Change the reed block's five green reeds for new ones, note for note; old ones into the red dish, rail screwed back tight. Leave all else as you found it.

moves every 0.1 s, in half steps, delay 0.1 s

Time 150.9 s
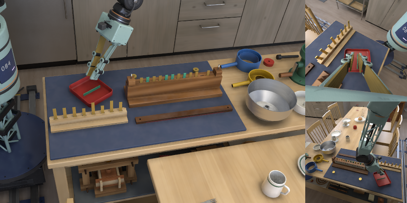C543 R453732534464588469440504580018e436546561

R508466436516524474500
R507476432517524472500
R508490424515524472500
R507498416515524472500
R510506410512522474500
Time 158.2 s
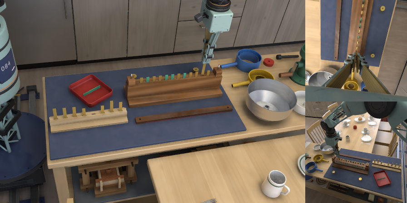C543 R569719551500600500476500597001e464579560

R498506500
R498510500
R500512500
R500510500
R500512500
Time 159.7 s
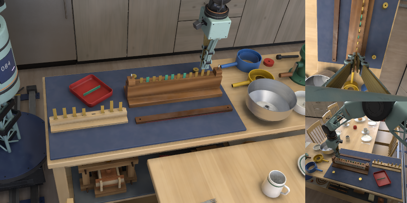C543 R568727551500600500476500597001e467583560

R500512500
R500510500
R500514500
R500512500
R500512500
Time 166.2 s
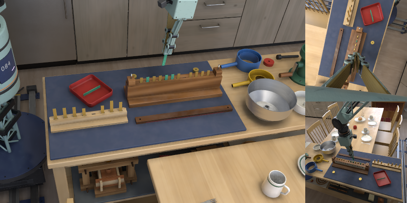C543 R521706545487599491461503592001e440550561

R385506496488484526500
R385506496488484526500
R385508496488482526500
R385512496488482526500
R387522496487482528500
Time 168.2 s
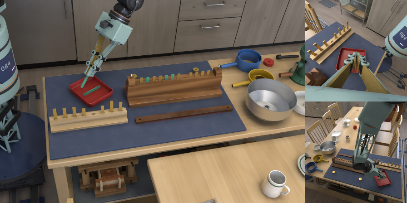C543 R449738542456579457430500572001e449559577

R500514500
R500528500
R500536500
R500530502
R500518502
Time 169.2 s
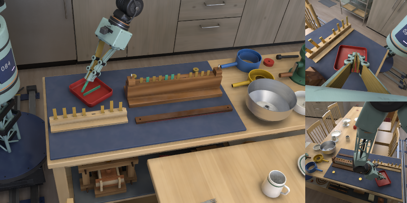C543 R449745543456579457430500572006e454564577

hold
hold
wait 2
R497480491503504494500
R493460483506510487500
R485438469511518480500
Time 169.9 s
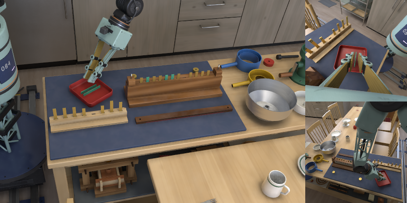C543 R449742542457580458431501573018e450559574

R480430460516522476500
R474432447516522476500
R469442440514520476500
R469462438514520478500
R468476436511520480500
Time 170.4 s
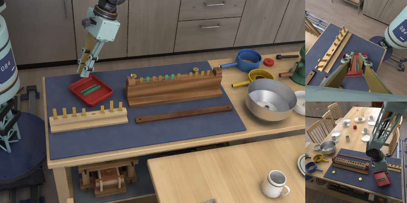C543 R443727530470592476446504584018e424537555

R466490432511518481500
R463498427509516481500
R459500423509516481500
R461502423509516483500
R463504423506514485500
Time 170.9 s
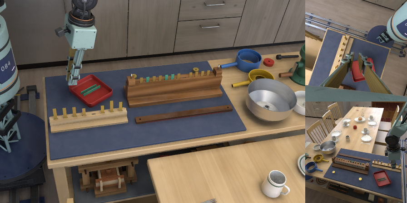C543 R434725512484598490461503592018e408531534

R463506423506514485500
R461506427506514485500
R464506430506514485500
R471504441504510488500
R479502456501508492500
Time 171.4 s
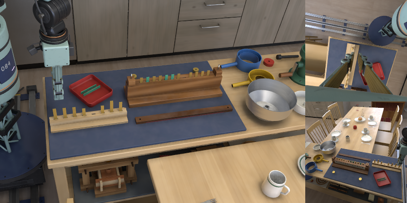C543 R424726493498600500473500596018e395530516

R489502478
hold
hold
hold
hold
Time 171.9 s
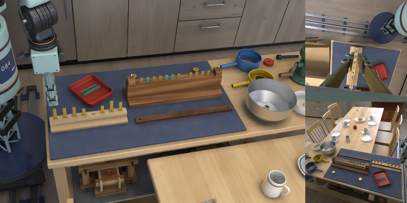C543 R422727489500600500476500597018e394530514

hold
hold
hold
hold
R500518502
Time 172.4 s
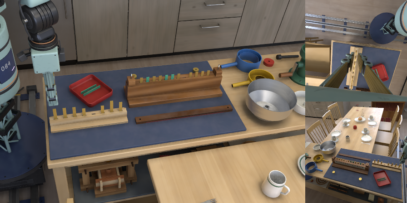C543 R422727489500600500476500597018e394530514

R500538502
R500554500
R500554500
R500548500
R500538500
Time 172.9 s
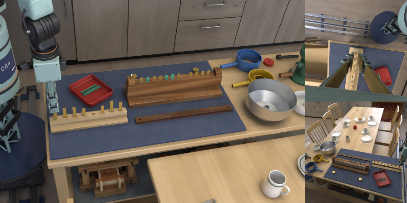C543 R422739489500600500476500597018e403539506

R500520500500500498500
R500508500
hold
R500500500500500500482
hold
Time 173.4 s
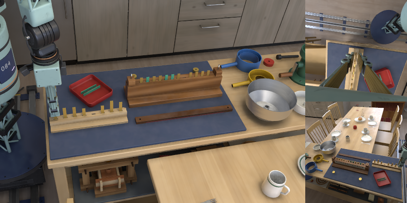C543 R422741489500600500476500597018e405541504

hold
hold
hold
hold
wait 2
R500478500
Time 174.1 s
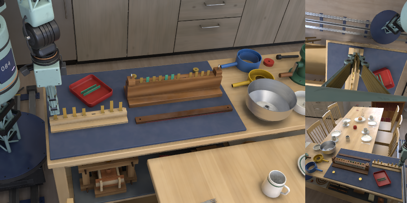C543 R422741489500600500476500597001e405541504

R500454500
R500428500
R500418500
R500402502
R506394503
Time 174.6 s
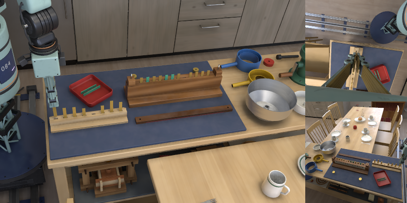C543 R422726489501600500476500597001e391528516

R523398510
R544414519
R570440533
R591466541
R604488547
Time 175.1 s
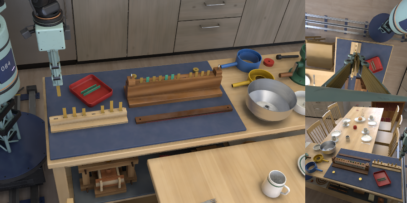C543 R432705494500600499476501597001e384520532

R608498549
R607502551
R608504549
R606504549
R608502549
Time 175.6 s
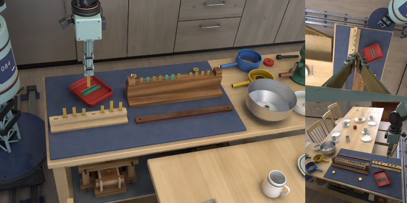C543 R459704506498600499476501597001e399525538

R607502551
R607502551
R606502549
R608502549
R608504549
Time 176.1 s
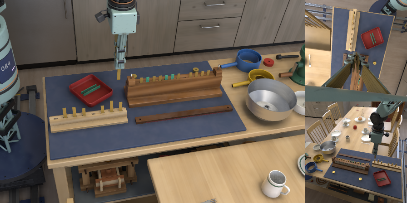C543 R486703518498600499476500597001e414532544

R610504550
R606502549
R608502549
R608504549
R608504549
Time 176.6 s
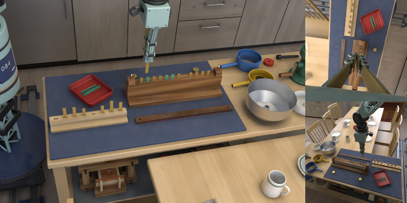C543 R513703530498600500476500597001e429542550

R606504549
R606502549
R604504547
R596508544
R576528534
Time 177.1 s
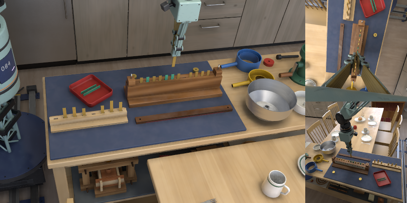C543 R540703542498600500476500597001e445555556

R551550524
R524566512
R508570503
R500560500
R500544500
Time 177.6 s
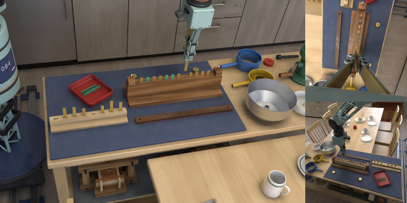C543 R549717547499600500475500597001e454565557

R500520500
hold
R498500500
hold
hold
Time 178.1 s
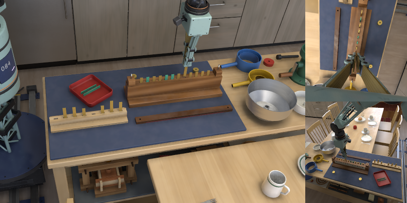C543 R548721547500600500476500597001e454566557

R500504498
R500510498
R500514498
R500512500
R500512500
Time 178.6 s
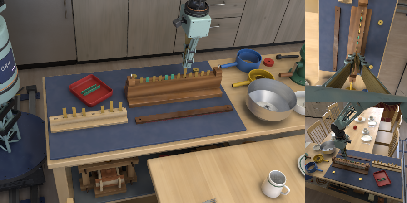C543 R548723546500600500476500597001e455567557

R500512500
R500512500
R500512500
R500512500
R500512500
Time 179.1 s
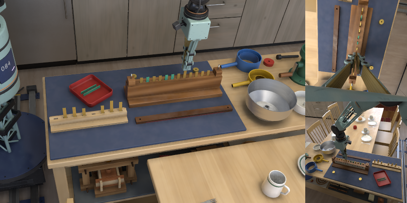C543 R549726546500600500476500597001e456568557

R500510500
R500512500
R500512500
R500512500
R500512500
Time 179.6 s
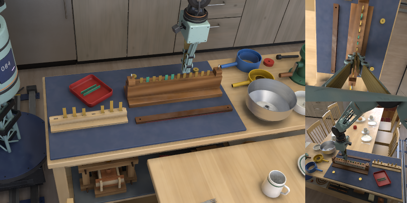C543 R548729546500600500476500597001e458570557

R500512500
R500512500
R500512500
R500512500
R500512500
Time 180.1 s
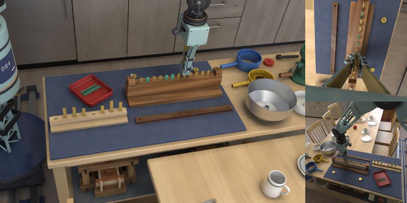C543 R549732546500600500476500597001e459572556

R500512500
R500512500
R500512500
R500512500
R500512500
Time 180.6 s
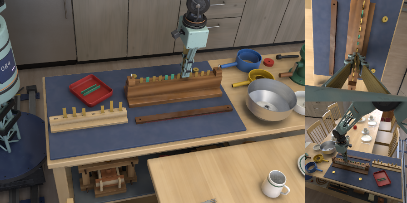C543 R549736546500600500476500597001e460573556

R500510500
R500506500
hold
hold
R500504500500500500512
hold
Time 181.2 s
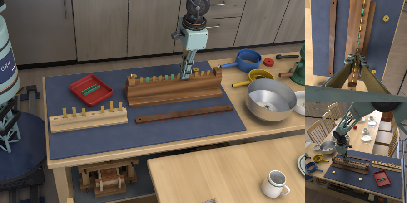C543 R549737546500600500476500597002e461574556

hold
hold
hold
hold
R500478500
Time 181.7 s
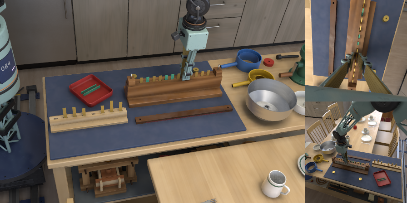C543 R549737546500600500476500597017e461574556

R498456500
R486442498
R473454494
R452476486
R438494482
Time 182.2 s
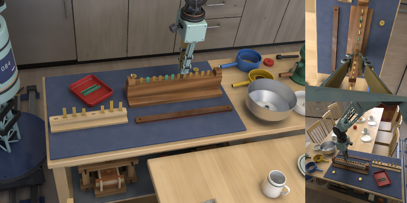C543 R543727545501600500476500597018e454565556

R448520486
R467540493
R488550498
R496546499
R500526500
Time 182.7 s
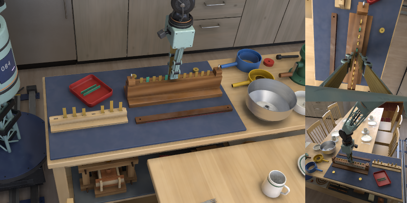C543 R535735543500600500476500597018e454566554

R500510500
hold
R500500500500500500482
hold
hold
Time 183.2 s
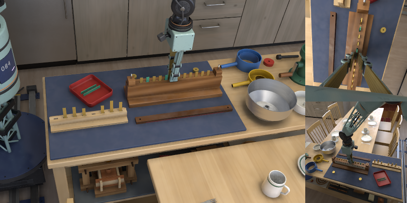C543 R535737543500600500476500597012e455567554

hold
hold
hold
R502478500
R500456500
R500438500
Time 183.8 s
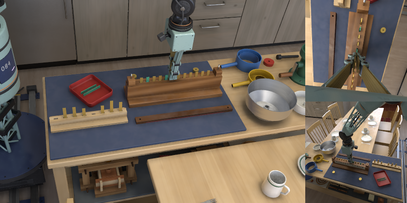C543 R535734543500600500476500597001e453564554

R500436500
R500428500
R498418500
R490418498
R480428499500498502500
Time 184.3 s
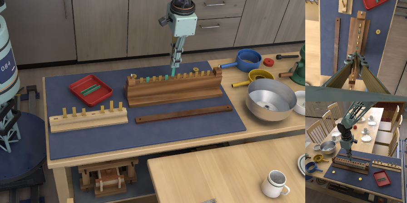C543 R535716543501600500476500597001e444554555

R472452498499496506500
R466476497496494510500
R452496495494490515500
R432500495491484521500
R410502494488482522500
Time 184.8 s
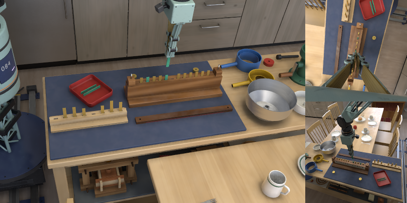C543 R526707542494600497470501595001e438549557

R394506491488480526500
R386508492487480528500
R388508492487480528500
R388512492485478530500
R392516491485478532500
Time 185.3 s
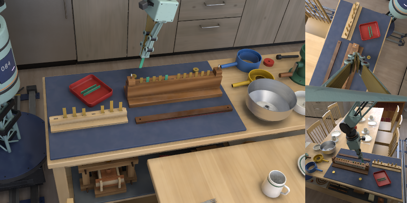C543 R499708540477596485453503588001e434544562

R406522493485478532500
R418528493487480528500
R420540494488484522500
R420550494489488517500
R420564495490490513500
